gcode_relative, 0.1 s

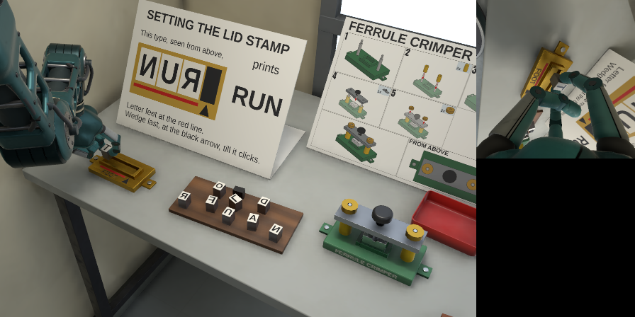R 417 268 55, 44 1 -90, 90 3 44, 26, tips 0 30 106, 15 9 153, -14 8 153. Camera -122 -456 779, 62 43 -66, 56 -83 -1

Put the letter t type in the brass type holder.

G91 G1 X1.0 Y0.3 Z-2.9 A0.2 B-0.5 C0.5 S10.9
